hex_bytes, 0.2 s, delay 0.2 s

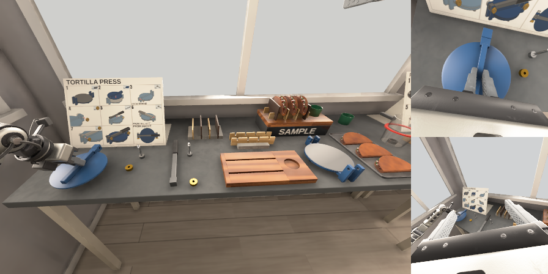R 140 -35 208, -65 18 74, 75 2 66, 110. L -435 369 365, 2 87 50, 100 -1 -2, 14. Base. Head -2 36. Camera 437, 0 58 81, 100 0 0

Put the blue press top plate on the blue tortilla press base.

800800800800800800000825B2274D6BE8B8940FFF800800800800800
